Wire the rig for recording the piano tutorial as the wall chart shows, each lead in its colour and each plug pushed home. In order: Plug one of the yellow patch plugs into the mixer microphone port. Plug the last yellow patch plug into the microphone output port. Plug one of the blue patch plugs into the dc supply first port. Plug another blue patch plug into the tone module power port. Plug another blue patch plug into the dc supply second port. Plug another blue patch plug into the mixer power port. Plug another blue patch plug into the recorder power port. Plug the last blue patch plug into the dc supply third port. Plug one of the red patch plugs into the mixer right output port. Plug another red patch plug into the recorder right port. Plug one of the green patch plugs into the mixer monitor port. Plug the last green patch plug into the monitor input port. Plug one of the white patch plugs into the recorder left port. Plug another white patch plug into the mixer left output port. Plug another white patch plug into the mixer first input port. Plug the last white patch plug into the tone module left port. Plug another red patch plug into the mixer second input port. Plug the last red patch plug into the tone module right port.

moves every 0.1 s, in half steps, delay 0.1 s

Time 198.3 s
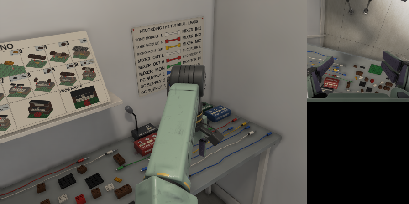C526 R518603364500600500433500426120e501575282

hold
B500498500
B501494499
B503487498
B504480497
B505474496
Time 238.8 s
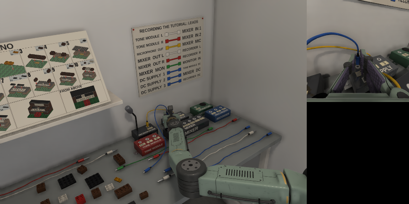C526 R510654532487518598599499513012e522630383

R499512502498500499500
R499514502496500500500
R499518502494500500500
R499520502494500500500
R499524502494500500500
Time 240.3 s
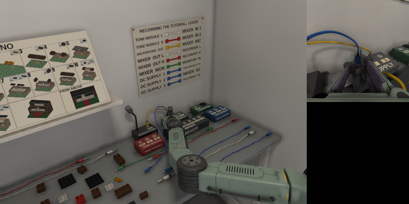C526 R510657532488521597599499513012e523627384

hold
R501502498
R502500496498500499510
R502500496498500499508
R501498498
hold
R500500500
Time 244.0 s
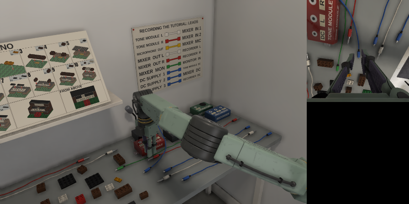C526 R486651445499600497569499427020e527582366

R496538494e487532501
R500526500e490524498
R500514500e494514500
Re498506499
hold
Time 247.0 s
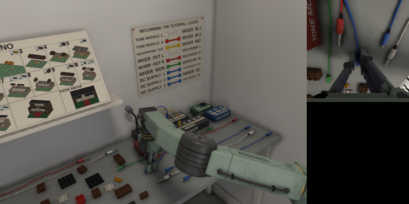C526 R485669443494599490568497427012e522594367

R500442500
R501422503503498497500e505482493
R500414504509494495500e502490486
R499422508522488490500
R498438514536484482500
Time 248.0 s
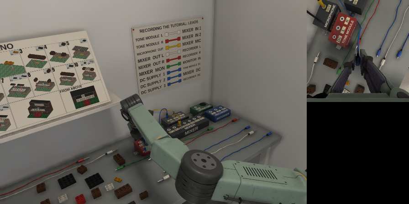C526 R484643449514591539584510447012e521595349

R497478523562472472500
R496478524562472472500
R494480524562472472500
R494480524563472470500
R494480526564470471500
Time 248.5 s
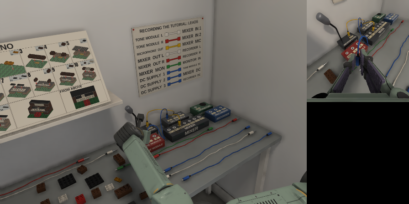C526 R483636455516552584597508477012e521618330

R492482525561470474500
R491484527558470475500
R489486530552468479500
R490488535543464481500e519562501
R491494537530460486500e502500496
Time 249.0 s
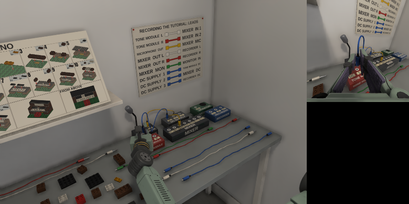C526 R480632462496502600599490504012e527648325

R489498541522456490500
R488502543516456494500e465382511
R488510538509458495500e462366534
R487516536494464500500
R488522534481470505500
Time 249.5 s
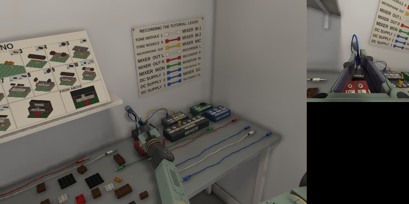C526 R477632472459489591590480538012e522632327

R490528528468480508500
R494540524461486510500
R496552516466492508500
R499562508476496505500
R499560502488498502500
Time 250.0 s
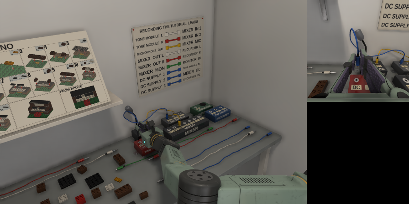C526 R475642478447508585585498553012e520603343

R500552500
R500536500
R500518500
R502506501
hold
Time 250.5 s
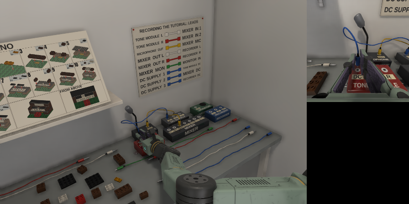C526 R475652478447510584584500554012e519608345

hold
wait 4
R498502499
R498506499501500498500
R498510499503500499500
R497512501503500499500
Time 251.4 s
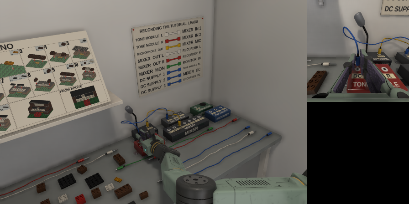C526 R475653478447510584584500553012e519609345

R497512501
R500510500
R500510500
R500512500
R498514499498500499500
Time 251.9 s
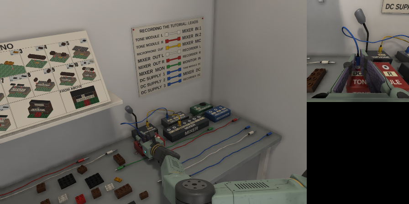C526 R474655478447510584585499553012e518613345

R498516499
R498520499496500498500
R497522501495500496500
R497524501
R497528501493500495500
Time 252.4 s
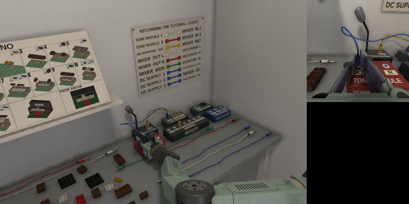C526 R474656478447510584585499553012e518614345

R497530501
R497526501493500497500
hold
R500504500498500499500
hold
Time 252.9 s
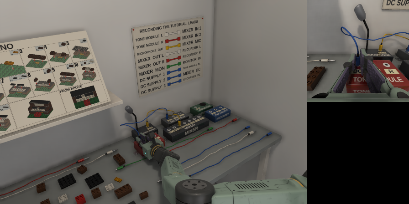C526 R474657478447511584585499553012e518614345

hold
hold
hold
hold
R501502498497500497500
R501500498497500497510
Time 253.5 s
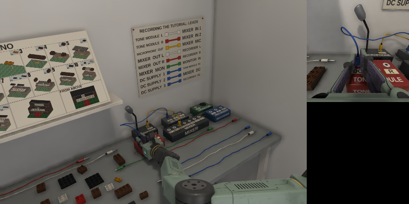C526 R474657478447511584585499553012e518613345

R501500498498500499508
hold
R500500500
hold
R504498495
R509492489
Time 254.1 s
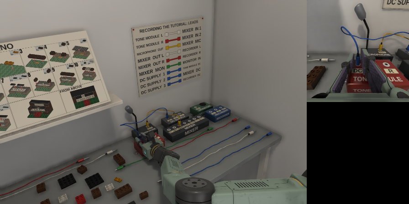C526 R474657478447513584585499553020e518612345

R515482476
R521468465
R527446457
R531426452
R530414454503502499500
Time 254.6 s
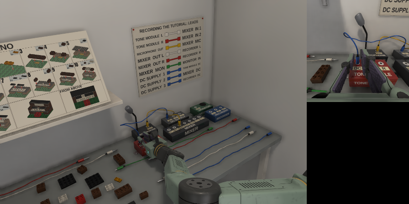C526 R479650471447513584585499553020e520604338

R529414458508504497500
R528428464518510494500
R529446471526516494500
R525464478531520494500
R523474481529524493500
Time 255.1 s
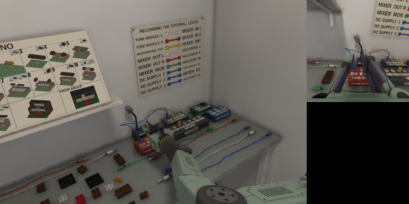C526 R487631461453505588588490547020e527599321

R523484481514526493500
R523492481497528497500
R527500481478532500500
R526510480465534500500
R526514480458534502500
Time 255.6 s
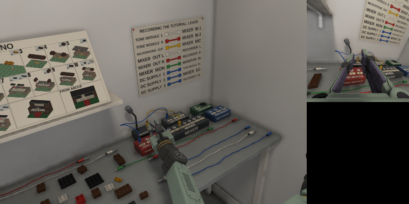C526 R494627456475503597595483525020e530616309

R525518482455534505500
R523520481450536511500
R522522483445540516500
R520524484445542522500
R517524485445542527500
